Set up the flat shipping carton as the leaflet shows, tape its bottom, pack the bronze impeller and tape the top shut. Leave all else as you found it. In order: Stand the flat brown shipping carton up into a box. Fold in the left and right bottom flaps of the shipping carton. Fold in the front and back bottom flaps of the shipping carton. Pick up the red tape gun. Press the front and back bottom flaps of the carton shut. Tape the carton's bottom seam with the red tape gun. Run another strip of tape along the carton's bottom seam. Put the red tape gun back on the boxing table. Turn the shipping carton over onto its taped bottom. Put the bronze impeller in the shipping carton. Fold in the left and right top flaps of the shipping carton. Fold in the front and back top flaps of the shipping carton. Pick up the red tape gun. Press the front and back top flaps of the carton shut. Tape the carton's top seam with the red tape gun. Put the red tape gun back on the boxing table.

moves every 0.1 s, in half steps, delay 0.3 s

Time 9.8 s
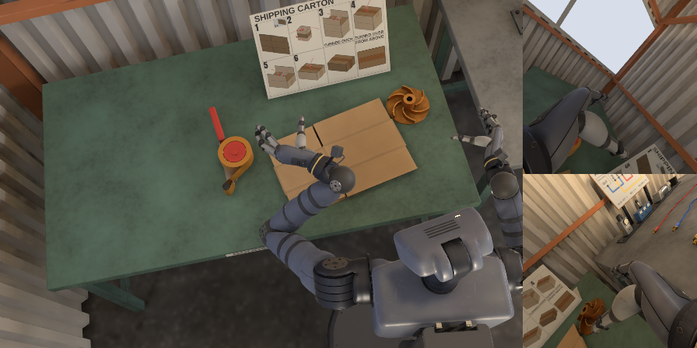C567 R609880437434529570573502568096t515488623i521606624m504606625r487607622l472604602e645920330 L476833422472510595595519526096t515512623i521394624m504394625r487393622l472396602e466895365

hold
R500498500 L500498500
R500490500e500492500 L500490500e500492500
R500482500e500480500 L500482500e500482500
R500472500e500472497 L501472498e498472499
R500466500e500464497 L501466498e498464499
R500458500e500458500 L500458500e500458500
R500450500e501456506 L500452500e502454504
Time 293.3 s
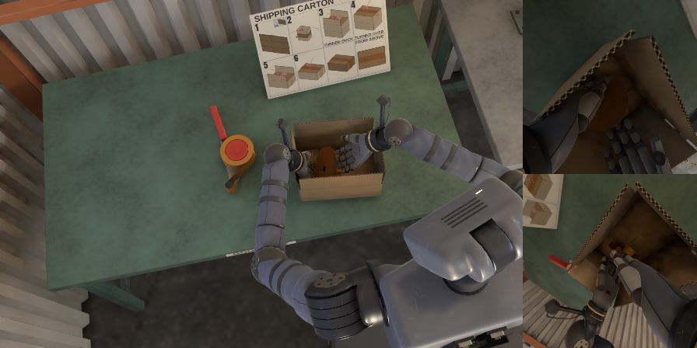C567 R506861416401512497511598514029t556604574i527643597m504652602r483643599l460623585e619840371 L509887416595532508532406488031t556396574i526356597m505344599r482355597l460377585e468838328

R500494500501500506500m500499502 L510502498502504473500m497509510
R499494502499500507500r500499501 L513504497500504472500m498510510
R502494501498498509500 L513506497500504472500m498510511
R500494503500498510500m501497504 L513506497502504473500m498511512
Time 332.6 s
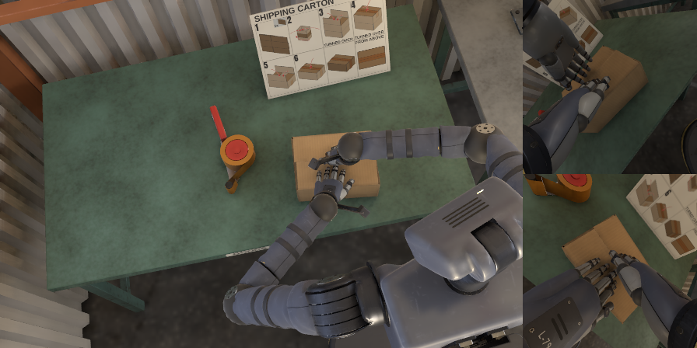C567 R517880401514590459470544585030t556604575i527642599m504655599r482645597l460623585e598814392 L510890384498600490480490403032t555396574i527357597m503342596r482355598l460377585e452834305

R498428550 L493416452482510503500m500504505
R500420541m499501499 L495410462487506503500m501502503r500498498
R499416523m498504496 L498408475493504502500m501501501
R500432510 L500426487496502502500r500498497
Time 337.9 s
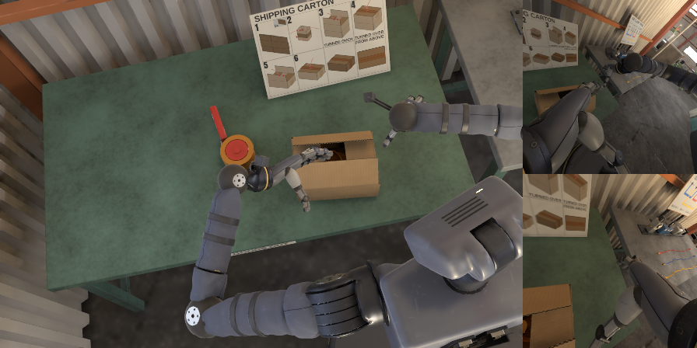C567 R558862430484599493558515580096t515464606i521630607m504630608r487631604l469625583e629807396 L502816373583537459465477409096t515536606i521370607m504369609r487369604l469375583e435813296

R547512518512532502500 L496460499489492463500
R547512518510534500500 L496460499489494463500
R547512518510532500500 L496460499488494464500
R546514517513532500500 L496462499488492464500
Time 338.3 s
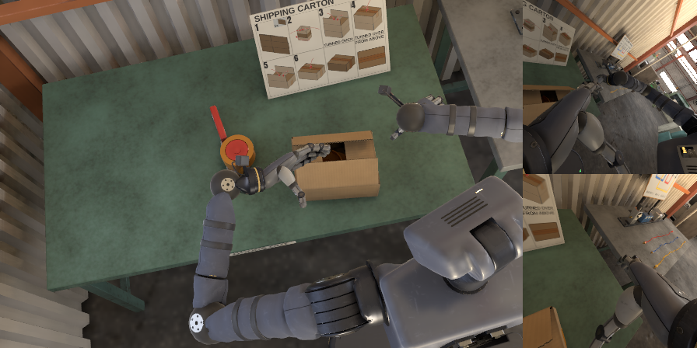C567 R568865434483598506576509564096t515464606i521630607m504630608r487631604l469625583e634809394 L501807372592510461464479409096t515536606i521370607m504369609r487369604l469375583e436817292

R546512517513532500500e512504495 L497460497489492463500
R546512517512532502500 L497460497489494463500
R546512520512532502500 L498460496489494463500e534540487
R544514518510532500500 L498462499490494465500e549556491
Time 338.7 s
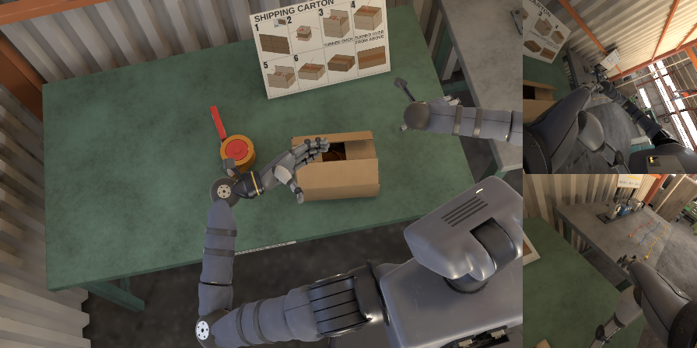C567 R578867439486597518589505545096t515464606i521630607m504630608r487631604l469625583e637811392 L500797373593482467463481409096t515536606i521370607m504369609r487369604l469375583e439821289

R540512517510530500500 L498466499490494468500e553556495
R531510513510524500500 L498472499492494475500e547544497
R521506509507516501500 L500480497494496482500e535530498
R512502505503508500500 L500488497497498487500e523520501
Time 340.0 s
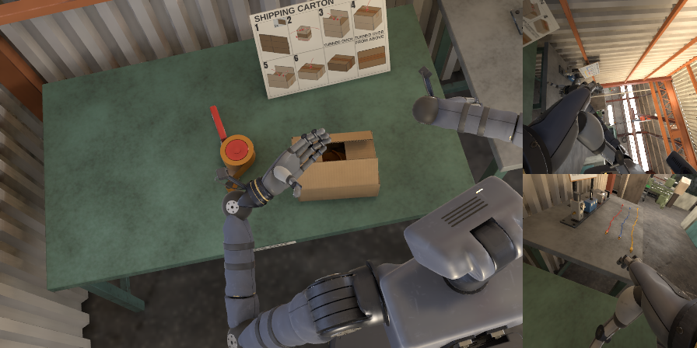C567 R593871445494594533599502512096t515464606i521630607m504630608r487631604l469625583e640814390 L499783372581445477463484408096t515536606i521370607m504369609r487369604l469375583e454837286

L496502502 B516501548
R497500500 B520501557
L497500497 B522501564
R497500500 B524502570
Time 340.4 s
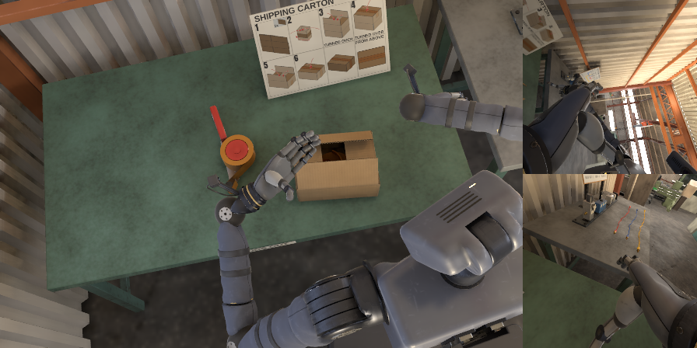C567 R580871450491594533598503519096t515464606i521630607m504630608r487631604l469625583e631814399 L493783371582445483470484406096t515536606i521370607m504369609r487369604l469375583e454837281

B526502576
R496500499 B527502578
B528502580
R498498499500498500500 L500500497 B528502582
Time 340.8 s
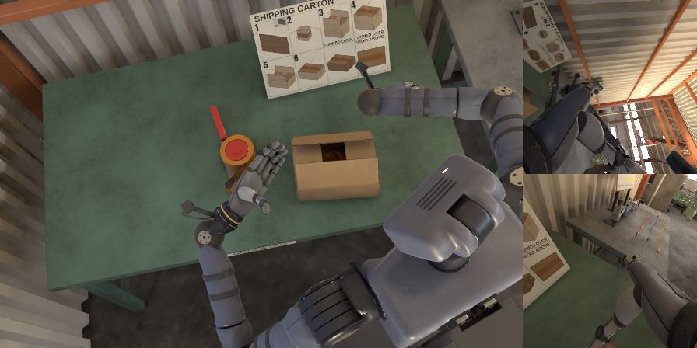C567 R547871458485594530593503537096t515464606i521630607m504630608r487631604l469625583e607814418 L476783364584445499488484402096t515536606i521370607m504369609r487369604l469375583e455837269

B528502581
B528502579
B527502575
L500500500 B524502571
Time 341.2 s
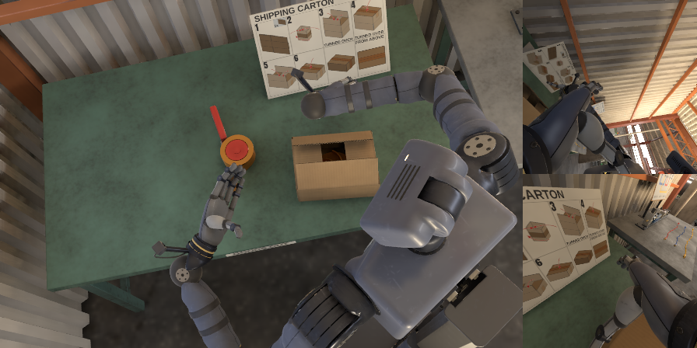C567 R504871460479594526581503558096t515464606i521630607m504630608r487631604l469625583e571814435 L457783352582445519512484402096t515536606i521370607m504369609r487369604l469375583e459837254

B522502564
R504498498 B520501556
B517501547
R503500503 B513501539
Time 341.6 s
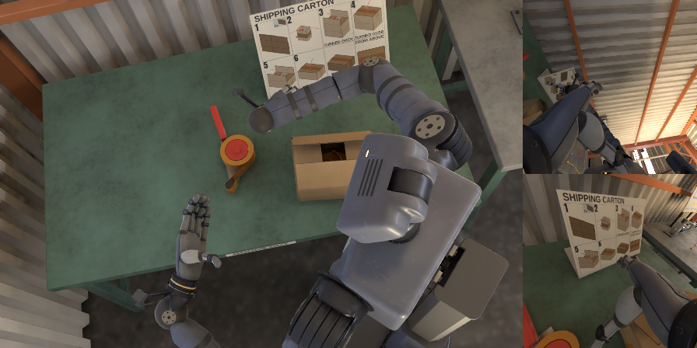C567 R463871453473594520566502575096t515464606i521630607m504630608r487631604l469625583e535814443 L441783336575445537533484407096t515536606i521370607m504369609r487369604l469375583e466837242

R503500503 L503498503 B510501529
B507501518
B503501508
R503500503 L503500503
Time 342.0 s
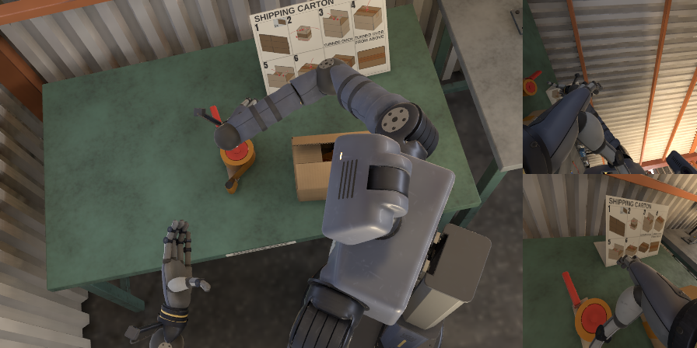C567 R438871443471594516554502584096t515464606i521630607m504630608r487631604l469625583e510814444 L433783324569445547547484413096t515536606i521370607m504369609r487369604l469375583e472837235

hold
hold
R500500500500502500500
hold
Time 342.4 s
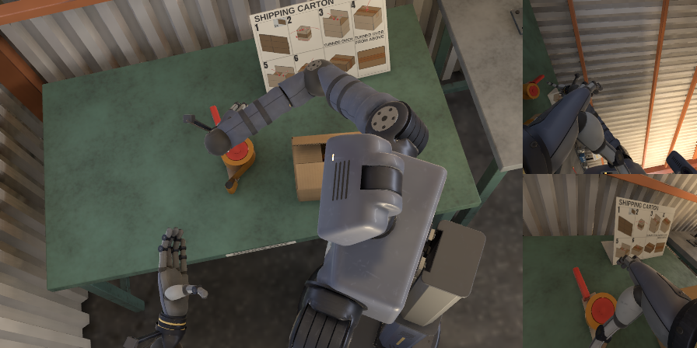C567 R432871440470594515551502586096t515464606i521630607m504630608r487631604l469625583e505814444 L432783322568445550550484415096t515536606i521370607m504369609r487369604l469375583e473837233

hold
hold
hold
R500504500500500497500 B500500500
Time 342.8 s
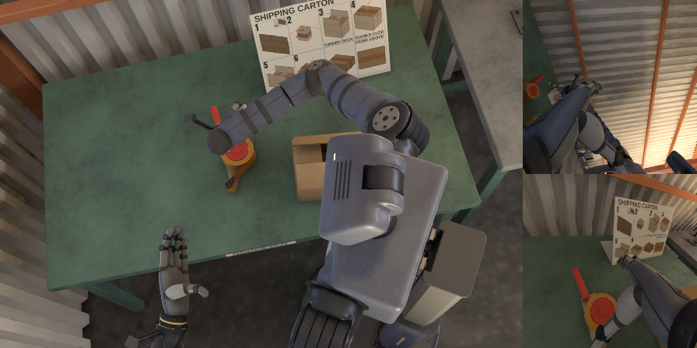C567 R433871440470594515552502585096t515464606i521630607m504630608r487631604l469625583e505814444 L432783322568445549550484415096t515536606i521370607m504369609r487369604l469375583e473837233

R500512500497500495500
R498524499495500488500
R497534500491500482500
R497544500488500477500
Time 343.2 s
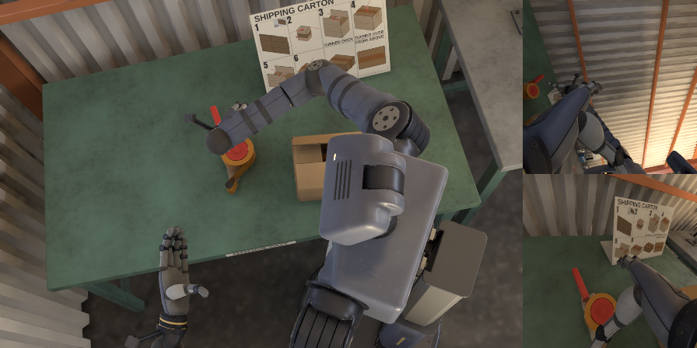C567 R433871440471594515552502585096t515464606i521630607m504630608r487631604l469625583e505814443 L432783322568445549550484415096t515536606i521370607m504369609r487369604l469375583e473837233

R499550502486500473500
R497548500488500474500
R497540500489500478500
R498526499493500486500
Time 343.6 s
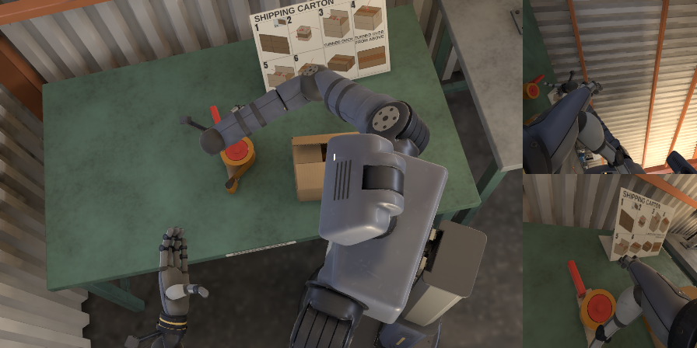C567 R433878440482598509552502585096t515464606i521630607m504630608r487631604l469625583e501815440 L432783322568445549550484415096t515536606i521370607m504369609r487369604l469375583e473837233

R500514500496500492500
R500506500498500496500
R502502501
hold
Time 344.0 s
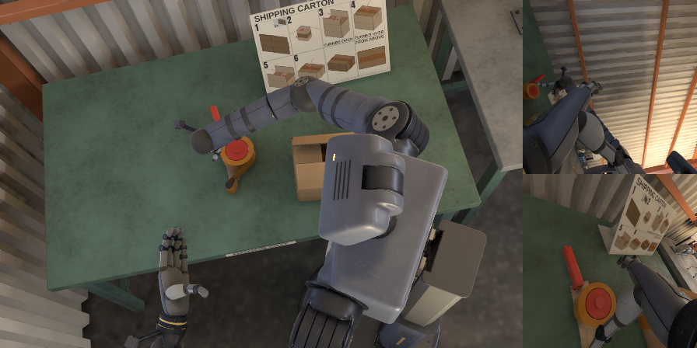C567 R433887440498600501552500585096t515464606i521630607m504630608r487631604l469625583e496817434 L432783322568445549550484415096t515536606i521370607m504369609r487369604l469375583e473837233

hold
R500508500t500504504i500496504m500496504r500496504l501497504
R500520497t500505505i500495505m500495505r500495504l501496505
R500534497i500494504m500495504r500495504l501497504
R500542497t500503503i500493505m500494504r500495504l501496504
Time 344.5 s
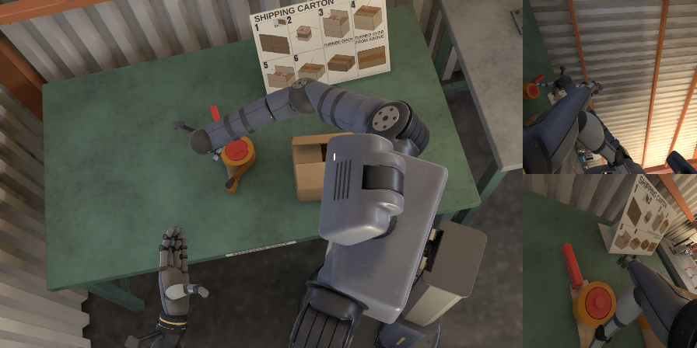C567 R433888440500600500552500585096t515464606i521630607m504630608r487631604l469625583e495817433 L432783322568445549550484415096t515536606i521370607m504369609r487369604l469375583e473837233

R500542497t500503502i500494504m500494504r500496504l501496504e490508481
R500538500t500503502m500495504r500496504l501496504
R500534500t500503502i500496504m500496504r500495504l501497503
R501534498t500503502i500496503m500496504r500494504l501497503
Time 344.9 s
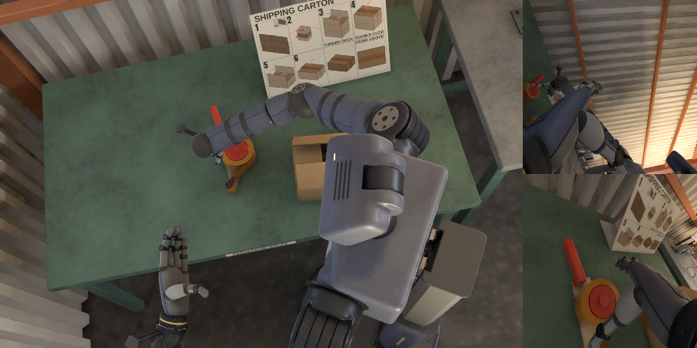C567 R433895440500600500552500585096t515468611i521623612m504624613r487625609l471621588e494820430 L432783322568445549550484415096t515536606i521370607m504369609r487369604l469375583e473837233

R500532500t500503502i500495504m500495504r500494504l500496503
R500530500t500503502i501493504m500494504r500494504l500496504
R500524500t500504502m500493503r500495503l500496504
R500516500t500504502i500493504m500493503r500494503l500496503
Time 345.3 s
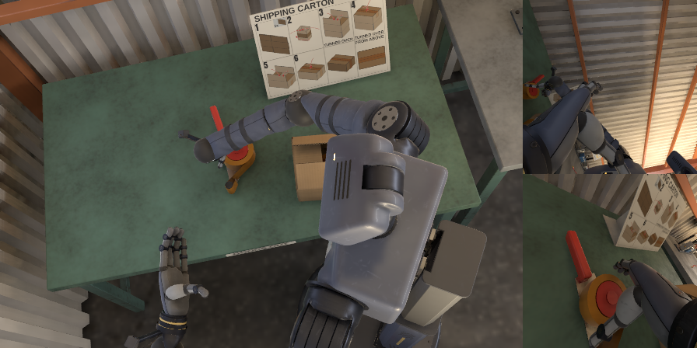C567 R433902439500600500552500585096t515473614i521618617m504618619r487619614l472616593e492822426 L432783322568445549550484415096t515536606i521370607m504369609r487369604l469375583e473837233

R502508501t500504502i500495503m500494503r500494503l500495503
Rt500504503i500494503m500495503r500495503l500493505
Rt500504502i500498500m500495501r500496502l500494504
Rt500504502i500499500m500495500r500495501l500496503
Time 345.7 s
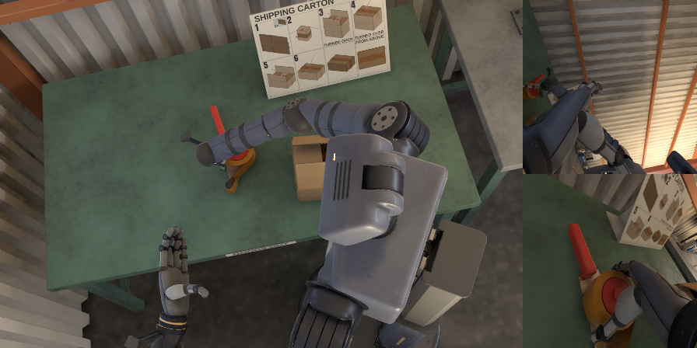C567 R433908440500600500552500585096t515477617i521611622m504610623r488612619l472610598e491823422 L432783322568445549550484415096t515536606i521370607m504369609r487369604l469375583e473837233

Rt500501500m500496500r500495500l500496502
Rt500501500m500499500r500495500l500499501
R500500500t500513504i499493502m500496501
Rt500528506i499486504m500492501
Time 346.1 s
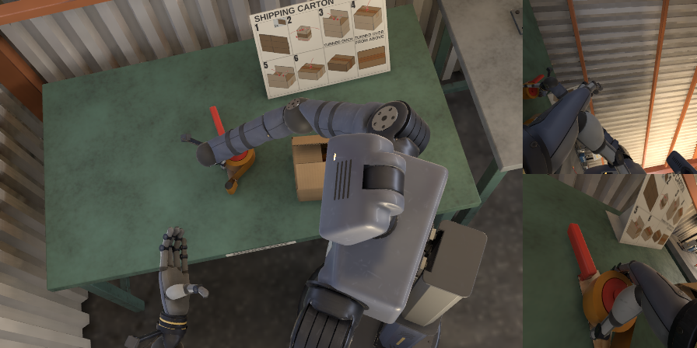C567 R433908439500600500552500585096t515482620i521608623m504604625r488606622l472602604e491824422 L432783322568445549550484415096t515536606i521370607m504369609r487369604l469375583e473837233

Rt500538505i499481504m500488501
Rt500534504m500486501r500493501
Ri499481504m500485501r500492501l500499500
hold
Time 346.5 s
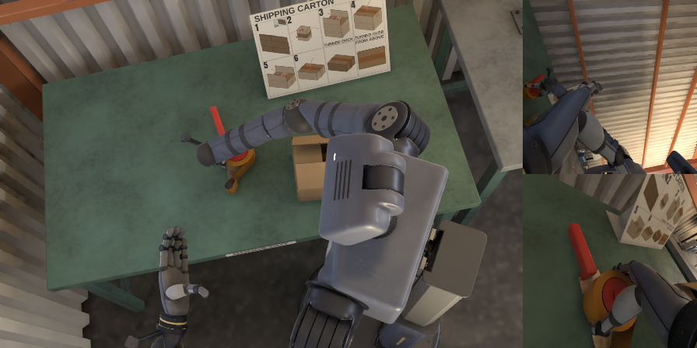C567 R433908439500600500552500585096t516487621i521605624m504604625r488602621l472600605e491823422 L432783322568445549550484415096t515536606i521370607m504369609r487369604l469375583e473837233

Rr501492501
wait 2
R500496503t497531502i500481504m500484500l500501500 L499500504
R500486503 L499500507
R499472502t494531502 L499500507
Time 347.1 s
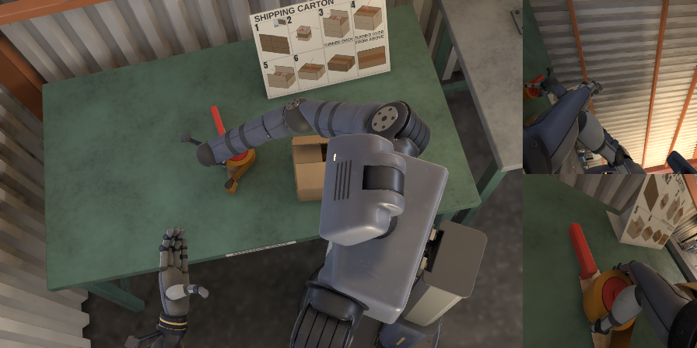C567 R433908439500600500552500585096t517489622i521605624m504604625r487602621l472599605e491823422 L432783322568445549550484415096t515536606i521370607m504369609r487369604l469375583e473837233

R500448500l501498501 L501500508
R501426498 L501502508
R501414496500498503500t493529501l502498501e515470548 L500502510
R502414494498494506500e519468552 L500502510
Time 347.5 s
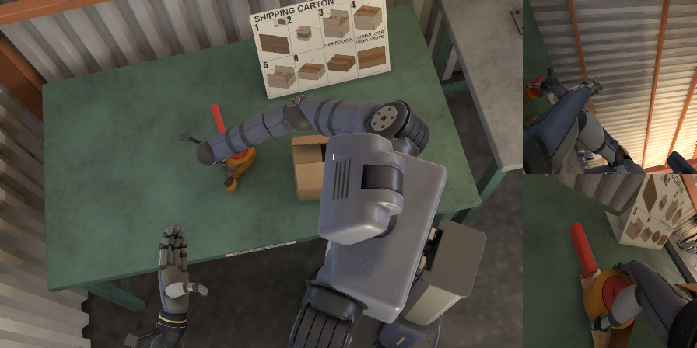C567 R433905440500600500552500585096t518491623i521608622m504607625r487604621l472600604e492823424 L432783323568445549549484415096t515536606i521370607m504369609r487369604l469375583e472837234

R505422488495490509500l502497501 L500502513
R507430482491486514500 L500500513
R508442475490482518500 L498500512
R510452472489478522500t494527501i499477505m501481501r502489502l501503498 L500500510
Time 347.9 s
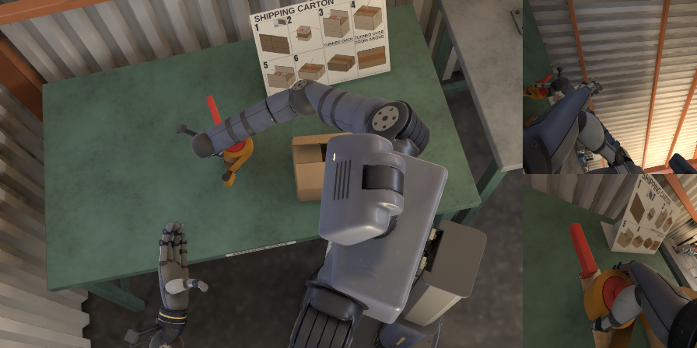C567 R433889439498600500551502586096t516492623i522608623m504607625r487604621l472600604e496817434 L432784325568445549549484415096t515536606i521370607m504369609r487369604l469375583e471837235

R511460468490476525500 L501502511
R511462468488476527500 L501502511
R511462468488476527500t495525501i499478505l499503498 L498502512
R510462469488474527500 L498500512
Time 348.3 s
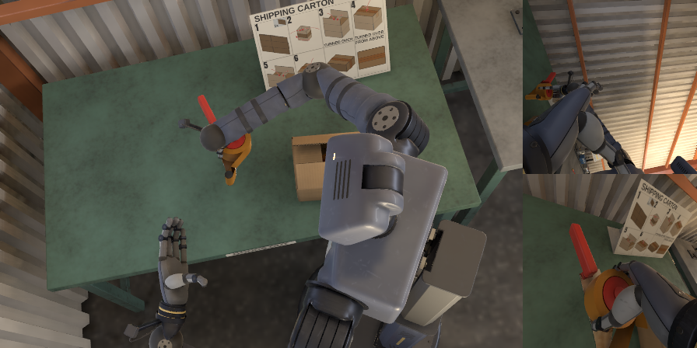C567 R434877434485599492538513592096t516491623i522608622m504607625r487604621l472601604e505814443 L431784328568445549549484415096t515536606i521370607m504369609r487369604l469375583e470838237

R511464468488474524500e547482531 L498500512
R510462469488474524500e545480527 L498502512
R508462468488476527500t497525501e548484524 L498502512
R508464468488476527500 L501502511
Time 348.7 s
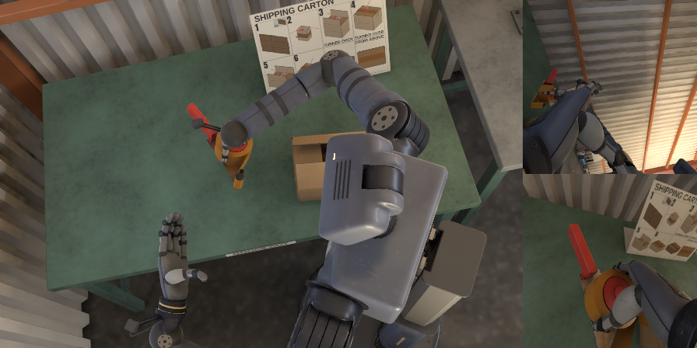C567 R435869426468593480517526595096t513492623i522608623m504607625r487605621l472604602e516813450 L431784331568445549549484415096t515536606i521370607m504369609r487369604l469375583e469839239

R511464468488474527500t498525502i498476506 L501500511
R510462469488474527500 L501500511
R510464469488476527500 L498502512
R507464469488476527500 L498502512
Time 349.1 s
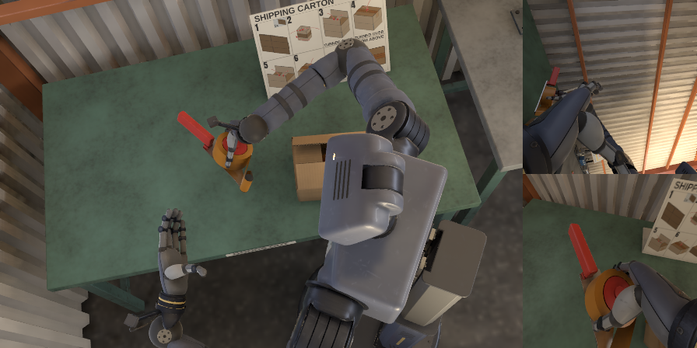C567 R436861419457583466493534594096t513491623i522609622m504608625r487606621l472605601e526809455 L431785333568445549550484415096t515536606i521370607m504369609r487369604l469375583e468839240

R508464468487474525500t498524502i498473506m500479502r502487503 L498502512
R508464468488474527500 L498500512
R510464469490476525500 L498500512
R509464471490476525500 L501502511
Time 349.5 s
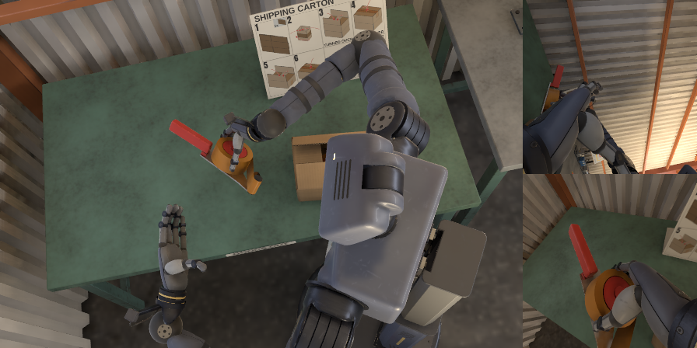C567 R438853411449571451469538587096t514491623i522611622m504608625r487606621l472605601e536806458 L431785336568445549549484415096t515536606i521370607m504369609r487369604l469375583e466840242

R507464469488474527500 L501502511
R505466468488474527500t499524502r502488503 L498500512
R505464468488476527500 L498500512
R505464468487476525500 L498502512
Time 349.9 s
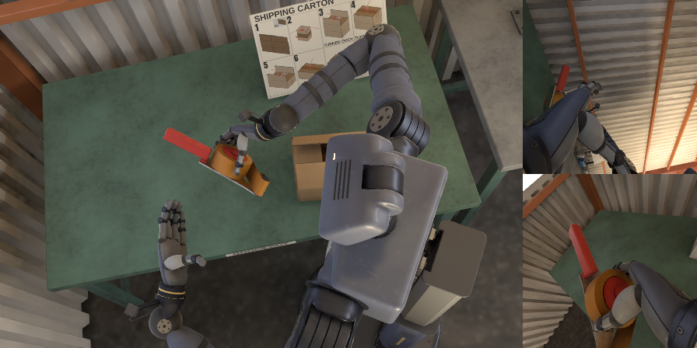C567 R439845404447556436446536576096t514491623i521609622m503607625r487605621l472605601e545803460 L430786339568445549550484415096t515536606i521370607m504369609r487369604l469375583e465840244

R505464468487476525500 L500502513
R505466468488476527500i499474506r502489502 L501502511
R507466467488474527500 L500502510
R505464468488474527500 L498502512
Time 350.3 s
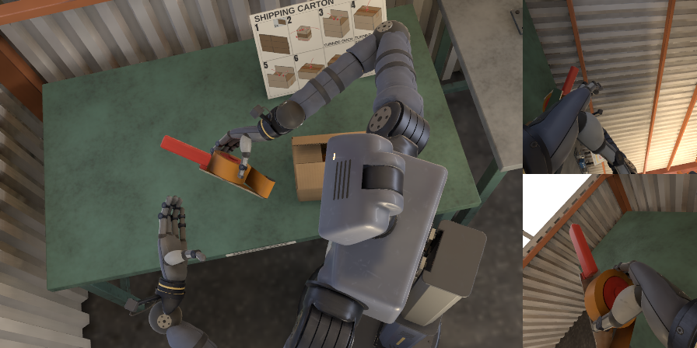C567 R440838397451540423427530561096t515490623i521609622m503607625r487605622l472605601e549801460 L430786341568445549549484415096t515536606i521370607m504369609r487369604l469375583e464840246

R504462467488476527500 L498500512
R504466467488476527500 L498500512
R505464465488474527500 L498502512
R504464467488474527500 L500502513
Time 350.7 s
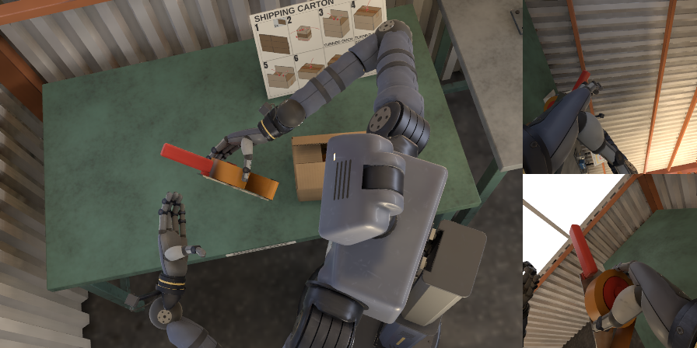C567 R441830389461525412412518544096t515490623i521609622m503607625r487605622l472605601e550801460 L430786344568445549550484415096t515536606i521370607m504369609r487369604l469375583e463841248

R504464467488476524500i499472506r503489502 L501500511
R503468468489478522500e474516494 L500500510
R502472473491480521500 L498502509
R502478478492484516500 L499502507
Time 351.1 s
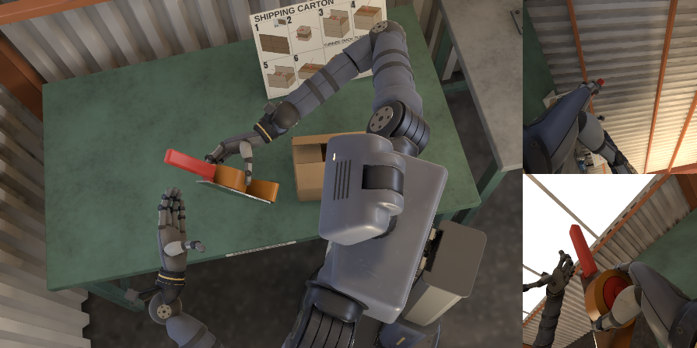C567 R443822382475511404403502526096t515490623i521609622m503607625r487605622l472605601e546802460 L429787347568445549550484415096t515536606i521370607m504369609r487369604l469375583e462841250

R501482486495490512500
R502488491498494506500 L500500503
R501494496497498503500
R501498498
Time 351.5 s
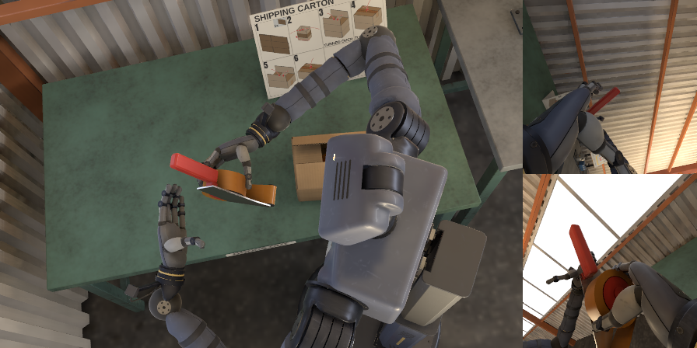C567 R443816376488502401401489512096t515490623i521609622m503607625r487605622l472605601e540805459 L429787349568445549549484415096t515536606i521370607m504369609r487369604l469375583e461842252

hold
hold
hold
B498500495
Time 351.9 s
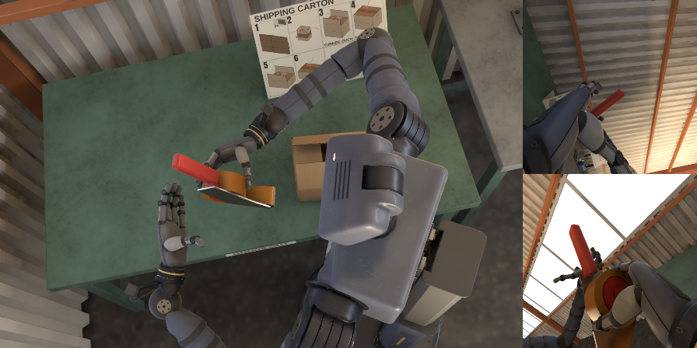C567 R444815375491500400401486509096t515490623i521609622m503607625r487605622l472605601e539805459 L429787349568445549550484415096t515536606i521370607m504369609r487369604l469375583e461842252

B495500486
B492500475
B489500465
R506496502 L506498502 B486501456
B483501448
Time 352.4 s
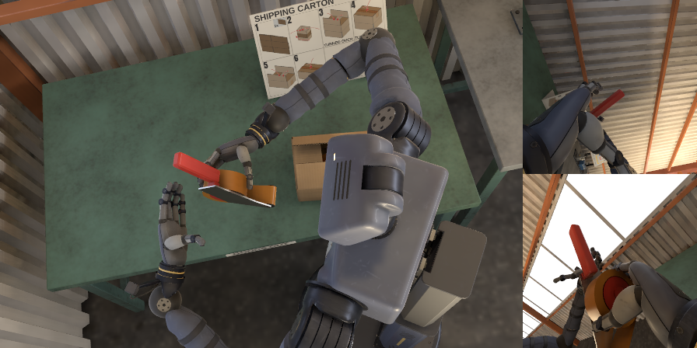C567 R445815376489500401402486511096t515490623i521609622m503607625r487605622l472605601e542805458 L429787351568445548548484414096t515536606i521370607m504369609r487369604l469375583e461842253

Rt499525502i498471506r503490502 B481501441
B479501435
B477502429
L503498500 B475502424
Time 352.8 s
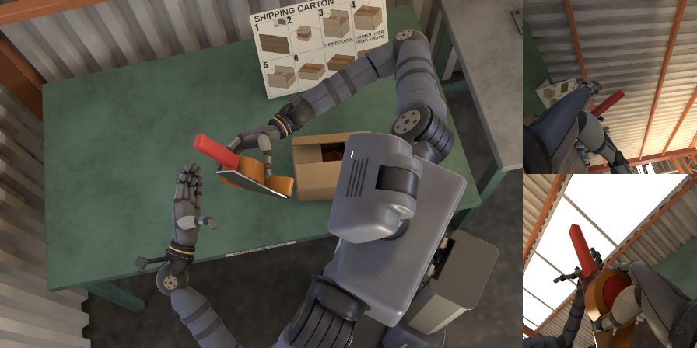C567 R458815385476500403404486523096t515490623i521609622m503607625r487605622l472605601e564805454 L439787362574445539537484408096t515536606i521370607m504369609r487369604l469375583e458842261

R504498498 B474502422
B473502420
R501498498 B473502419
B473502419
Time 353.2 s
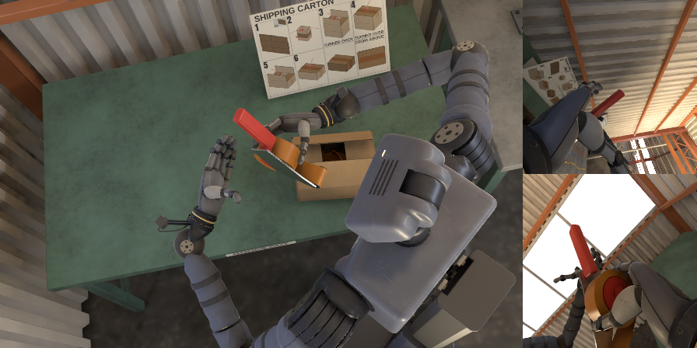C567 R481815395457500410411486543096t515490623i521609622m503607625r487605622l472605601e600805441 L458787377581445523517484403096t515536606i521370607m504369609r487369604l469375583e455842274

B474502421
B475502424
B477502429
B479502435
